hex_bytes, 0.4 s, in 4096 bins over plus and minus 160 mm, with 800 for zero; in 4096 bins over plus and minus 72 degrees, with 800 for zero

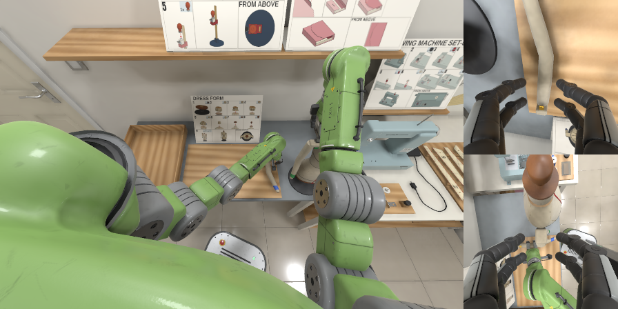R 326 477 389, 21 98 0, -4 1 -100, 50, tips 18 -33 147, 18 33 147, -18 33 146, -18 -33 147. L 216 819 459, 14 97 20, -99 14 3, 47, tips 18 32 146, 18 -31 147, -18 -32 147, -18 31 146. Base. Camera 1664, 0 85 52, 100 0 0

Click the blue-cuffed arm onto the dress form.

7F98097F88008008009A28008008008008008008008008008008008008048028008068047FB9FD800800800800800800800800800800800800800800800
